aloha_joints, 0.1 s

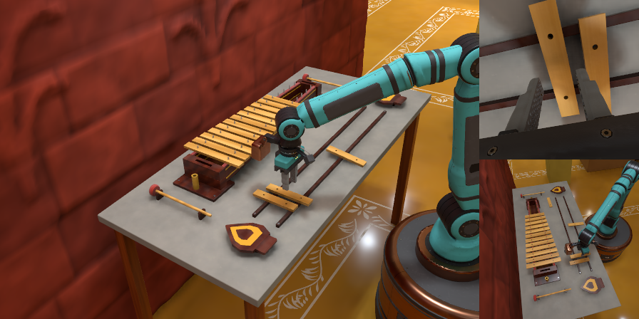R joints -8 4 110 0 67 38, 663 80 829, 0 0 -100, 50 86 0, 39. Base. Camera 644 1367 1800, 11 -82 -56, -99 -10 -5
[-0.132, 0.065, 1.912, 0.001, 1.166, 0.657, 0.35, 0.000, 0.000, 0.000]

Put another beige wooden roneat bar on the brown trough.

[-0.129, 0.072, 1.927, 0.001, 1.143, 0.654, 0.35, 0.000, 0.000, 0.000]
